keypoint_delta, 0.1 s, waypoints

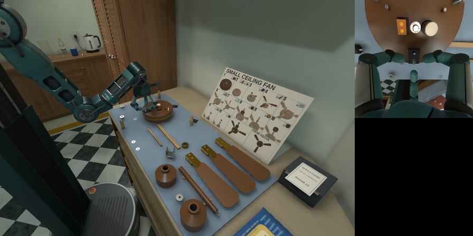R -182 484 774, 3 100 -1, 8 -1 -100, 41, tips 0 -29 136, 25 14 137, -25 14 137. Base. Camera 566, -1 58 81, 100 2 0

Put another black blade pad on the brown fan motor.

R496463518556497472592473494t500500500i500500500m501499500 B500500500
